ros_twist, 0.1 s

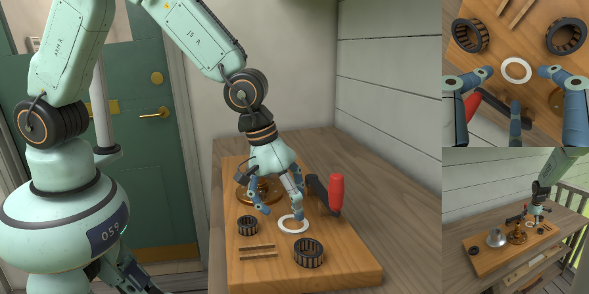R 516 34 89, 26 2 -96, -56 82 -13, 75, tips 0 -46 146, 39 23 147, -39 23 146. Camera 587 -465 414, -36 87 -34, 93 34 -11

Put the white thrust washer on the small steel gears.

twist: {linear: {x: 0.030, y: 0.001, z: -0.062}, angular: {x: -0.05, y: 0.66, z: 0.01}}
gripper: {position: 0.075}
thumb: {thumb_x: 0.000, thumb_y: 0.000, thumb_z: 0.000}
index: {index_x: 0.000, index_y: 0.000, index_z: 0.000}
middle: {middle_x: 0.000, middle_y: 0.000, middle_z: 0.000}
